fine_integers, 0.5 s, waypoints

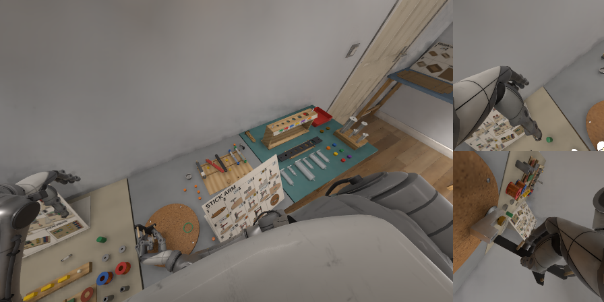R 355 217 146, 99 12 -11, -12 99 2, 15, tips 16 33 134, 25 64 135, 7 64 135, -12 46 60. L 501 357 375, 0 0 -100, -100 0 0, 104, tips 9 10 133, 25 -112 135, 6 -113 135, -11 -113 131. Base. Head -24 52. Camera 122 -28 851, 56 -25 -79, -41 -91 0
35520,21658,14622,-903,16748,1041,1469,1571,3302,13374,2513,6385,13500,677,6396,13471,-1156,4628,6002,50110,35749,37501,22168,-22250,-56,10370,876,998,13307,2488,-11243,13486,650,-11262,13530,-1132,-11327,13128,0,0,0,-4202,9077

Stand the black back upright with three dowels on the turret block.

35506,21640,13791,-910,16747,1040,0,1371,5359,12677,2351,5461,13211,649,5413,12997,-1159,4631,5995,50112,35726,37505,22168,-22250,-39,10370,876,998,13307,2488,-11243,13486,650,-11262,13530,-1133,-11327,13128,6,-6,-1,-4210,9080
